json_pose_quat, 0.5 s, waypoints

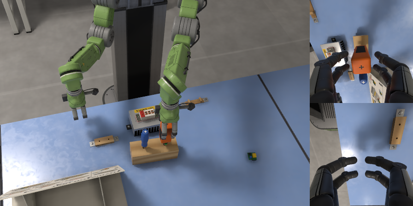R 368 -376 82, 0 0 -100, 100 0 0, 16, tips 18 -16 131, 18 16 131, -18 16 130, -18 -16 131. L 601 -70 206, 0 0 -100, 98 -18 0, 62, tips 19 39 146, 18 -39 147, -18 -39 146, -18 39 146. Base. Camera 1252 -358 1319, -56 20 -81, 28 96 5
{"right": {"position": [0.368, -0.376, 0.082], "rotation": [0.001, -0.706, -0.708, -0.002], "gripper": 0.016, "thumb": [0.018, -0.016, 0.131], "index": [0.018, 0.016, 0.131], "middle": [-0.018, 0.016, 0.130], "ring": [-0.018, -0.016, 0.131]}, "left": {"position": [0.601, -0.070, 0.206], "rotation": [0.002, -0.768, -0.640, -0.001], "gripper": 0.062, "thumb": [0.019, 0.039, 0.146], "index": [0.018, -0.039, 0.147], "middle": [-0.018, -0.039, 0.146], "ring": [-0.018, 0.039, 0.146]}, "base": [0.000, 0.000, 0.000]}

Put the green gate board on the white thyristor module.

{"right": {"ring": [-0.018, -0.015, 0.130]}, "left": {"position": [0.602, -0.070, 0.213], "rotation": [0.005, -0.768, -0.640, 0.000], "gripper": 0.059, "thumb": [0.019, 0.036, 0.146], "index": [0.018, -0.036, 0.147], "middle": [-0.018, -0.036, 0.146], "ring": [-0.018, 0.036, 0.146]}}
